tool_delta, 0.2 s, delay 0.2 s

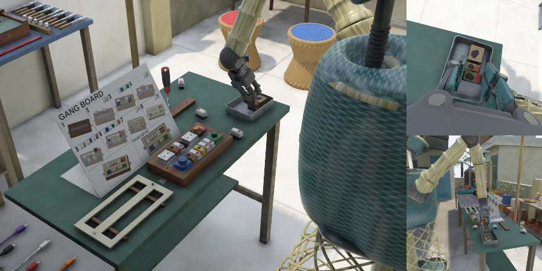R 166 1006 1674, 35 85 40, 76 0 -65, 40. Base. Camera 1905, -1 59 81, 100 2 0

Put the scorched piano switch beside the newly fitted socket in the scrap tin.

R496500506500500500490 B500500500
